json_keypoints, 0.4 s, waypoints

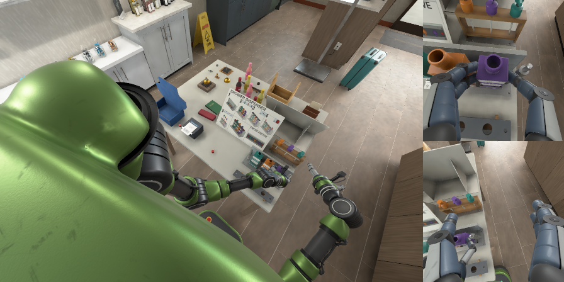R 595 -204 307, 76 -11 -64, -14 -99 0, 126, tips 0 -75 146, 12 74 147, -12 74 147. L 578 -58 136, 71 4 -70, 3 -100 -3, 43, tips 0 29 144, 12 -32 146, -12 -32 146. Base. Camera 84 43 1008, 39 34 -86, 65 -76 0
{"right": {"points": [503.5, -191.4, 384.7, 604.9, -131.8, 307.8, 584.2, -276.4, 307.2], "thumb": [0.0, -74.9, 145.6], "index": [11.5, 73.6, 146.7], "middle": [-11.5, 73.6, 146.7]}, "left": {"points": [492.6, -62.7, 220.5, 578.9, -89.7, 135.5, 577.1, -26.5, 137.1], "thumb": [0.0, 28.7, 144.0], "index": [11.5, -31.8, 146.3], "middle": [-11.5, -31.6, 146.5]}, "base": [0.0, 0.0, 0.000]}

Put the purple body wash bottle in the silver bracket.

{"right": {"points": [502.7, -191.1, 385.3, 604.1, -131.6, 308.4, 583.3, -276.2, 307.9]}, "left": {"points": [491.8, -62.8, 205.8, 577.9, -82.5, 121.0, 576.6, -34.0, 122.2], "thumb": [0.0, -2.4, 131.9], "index": [11.5, -2.8, 137.3], "middle": [-11.5, -1.6, 136.5]}, "base": [0.0, 0.2, 0.000]}
